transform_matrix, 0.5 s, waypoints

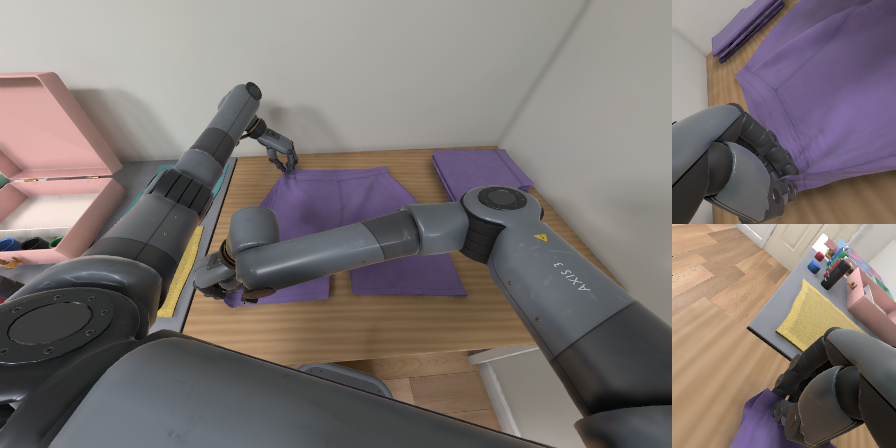R 247 292 38, 0 2 -100, -29 96 2, 0, tips 17 46 120, 24 57 125, 6 56 124, -13 52 121. L 680 336 33, 1 0 -100, -24 97 0, 0, tips 17 -43 121, 24 -58 125, 6 -57 124, -13 -52 121. Base. Head 14 52. Camera 123 18 520, 60 15 -79, 24 -97 0
right matrix: -0.956 -0.293 -0.001 0.247 -0.293 0.956 0.024 0.292 -0.006 0.023 -1.000 0.038; gripper: 0.000; thumb: 0.017 0.046 0.120; index: 0.024 0.057 0.125; middle: 0.006 0.056 0.124; ring: -0.013 0.052 0.121
left matrix: -0.970 -0.241 0.012 0.680 -0.241 0.971 0.000 0.336 -0.011 -0.003 -1.000 0.033; gripper: 0.000; thumb: 0.017 -0.043 0.121; index: 0.024 -0.058 0.125; middle: 0.006 -0.057 0.124; ring: -0.013 -0.052 0.121
base: 0.000 0.000 0.000
head: 0.244 0.909

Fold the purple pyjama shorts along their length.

right matrix: -0.956 -0.292 -0.007 0.250 -0.293 0.955 0.042 0.282 -0.005 0.042 -0.999 0.079; thumb: 0.022 0.072 0.104; index: 0.022 0.035 0.114; middle: 0.006 0.046 0.119
left matrix: -0.969 -0.245 0.008 0.683 -0.245 0.969 0.012 0.325 -0.011 0.010 -1.000 0.058; thumb: 0.022 -0.072 0.105; index: 0.023 -0.034 0.114; middle: 0.006 -0.047 0.119
head: 0.245 0.909
